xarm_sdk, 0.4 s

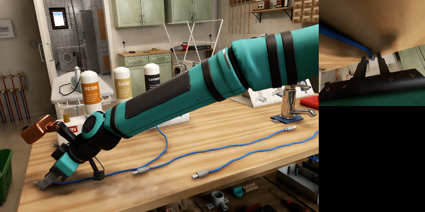R 416 819 16, 9 78 -62, -99 12 0, 30. Base. Camera -196 543 398, 95 -8 -30, -10 -99 -6
arm.set_servo_cartesian([415.6, 819.0, 16.1, 179.8, 51.6, -96.9])
arm.set_gripper_position(235)
base.move(0.0, 0.0, 0.0)

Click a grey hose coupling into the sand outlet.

arm.set_servo_cartesian([414.8, 818.5, 16.1, 179.9, 51.6, -96.8])
arm.set_gripper_position(3)
